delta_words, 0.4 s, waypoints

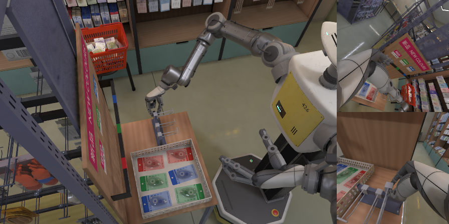R -76 1123 767, 6 87 -49, -98 -5 -21, 5, tips 16 35 134, 18 66 136, 7 47 73, -11 44 64. L 191 580 292, -44 19 88, 79 -37 48, 104, tips 9 10 133, 25 -112 135, 6 -113 135, -11 -113 131. Camera 1252, 0 82 57, 100 0 0

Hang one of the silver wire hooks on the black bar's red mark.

R right 16 up 46 near 83 tipaway 0 close 5t502520493i503478492m500500495r500502496 L near 1
